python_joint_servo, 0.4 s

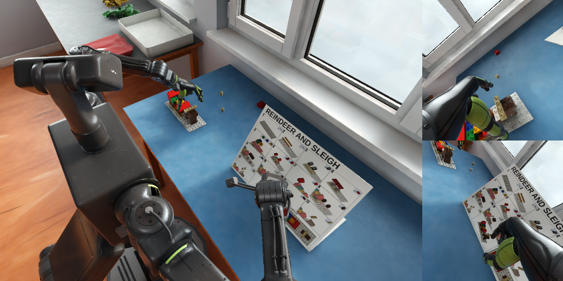R joints 82 82 -83 134 75 -55 21, 381 -243 145, 1 -1 -100, 82 57 0, 22, tips 15 21 124, 15 72 125, 6 43 74, -10 40 66, -21 39 60. L joints 99 80 -107 124 60 -55 53, 439 312 119, -1 -6 -100, -100 4 0, 96, tips 15 12 123, 23 -104 125, 6 -102 125, -10 -40 66, -22 -39 59. Torso joints 330. Base. Camera 32 -482 875, 36 55 -75, 82 -57 -2
right.servo_j([1.424, 1.428, -1.442, 2.333, 1.316, -0.964, 0.369])
right.gripper.move(0.022)
right.move_thumb(0.015, 0.021, 0.124)
right.move_index(0.015, 0.072, 0.125)
right.move_middle(0.006, 0.043, 0.074)
right.move_ring(-0.010, 0.040, 0.066)
right.move_little(-0.021, 0.039, 0.060)
left.servo_j([1.730, 1.399, -1.870, 2.166, 1.047, -0.953, 0.926])
left.gripper.move(0.096)
left.move_thumb(0.015, 0.012, 0.123)
left.move_index(0.023, -0.104, 0.125)
left.move_middle(0.006, -0.102, 0.125)
left.move_ring(-0.010, -0.040, 0.066)
left.move_little(-0.022, -0.039, 0.059)
torso.move(0.330)
base.move(0.000, 0.000, 0.000)

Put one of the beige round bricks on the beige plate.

right.servo_j([1.426, 1.428, -1.441, 2.332, 1.318, -0.966, 0.368])
right.move_thumb(0.015, 0.022, 0.124)
right.move_little(-0.021, 0.039, 0.059)
left.servo_j([1.760, 1.383, -1.899, 2.154, 1.052, -0.948, 0.925])
left.move_thumb(0.015, 0.006, 0.124)
left.move_index(0.023, -0.099, 0.125)
left.move_middle(0.006, -0.100, 0.125)
left.move_ring(-0.010, -0.040, 0.065)
left.move_little(-0.021, -0.039, 0.059)
